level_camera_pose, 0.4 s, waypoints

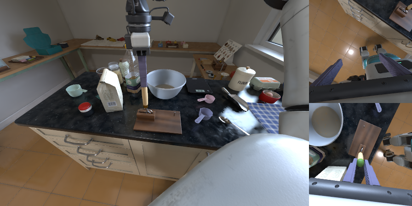R -43 210 361, 0 100 0, 11 0 -99, 25. L -243 37 -23, 0 100 0, 85 0 53, 128. Base. Head -32 42. Camera 1348, 0 67 74, 100 0 0
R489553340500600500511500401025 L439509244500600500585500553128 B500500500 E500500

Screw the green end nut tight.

R489553340500600500515500401044 E501500
